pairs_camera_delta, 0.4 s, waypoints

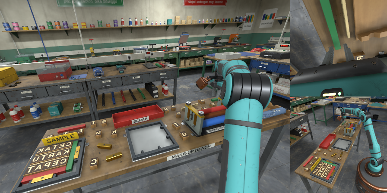R 538 -8 997, 5 90 43, 26 40 -88, 32. Camera 498, -5 -90 -43

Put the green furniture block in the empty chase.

position x=+51 y=-7 z=+18 rotation rx=-0.1 ry=-0.4 rz=-0.2
